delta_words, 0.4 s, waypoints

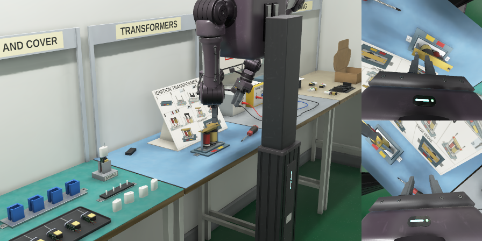R 261 612 2298, -41 91 -10, -22 0 97, 40. L 148 642 2118, 0 100 -1, -26 -1 -97, 15. Base. Camera 774, 0 29 96, 100 1 0

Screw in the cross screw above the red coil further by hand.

R right 0 L left 19 near 26 ccw 50 tipleft 1 B500500500
